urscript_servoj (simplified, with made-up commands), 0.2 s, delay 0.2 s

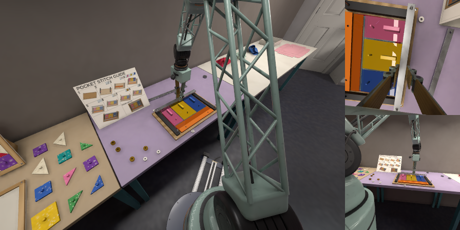R joints 3 41 104 0 35 -118, 796 -36 72, 0 0 -100, 91 42 0, 25. Torso joints 37. Base. Head -13 48. Camera 57 192 705, 66 -15 -74, -23 -97 0
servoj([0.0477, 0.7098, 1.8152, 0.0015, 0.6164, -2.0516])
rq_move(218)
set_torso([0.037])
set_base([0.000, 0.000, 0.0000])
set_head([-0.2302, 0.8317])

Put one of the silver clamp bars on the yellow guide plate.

servoj([0.0514, 0.7118, 1.8081, 0.0035, 0.6234, -2.0569])
rq_move(255)
set_base([0.000, 0.000, 0.0001])
